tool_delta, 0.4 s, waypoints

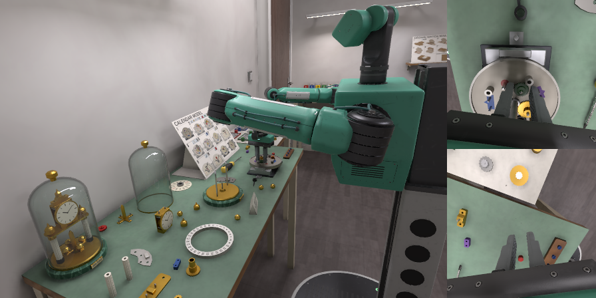R 247 429 1440, 0 100 0, 100 0 9, 18. L 146 477 1144, 0 100 0, -83 0 56, 26. Base. Camera 1383, -2 34 94, 100 7 0

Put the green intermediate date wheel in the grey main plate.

R501499501 L506485481500500500516 B500500500
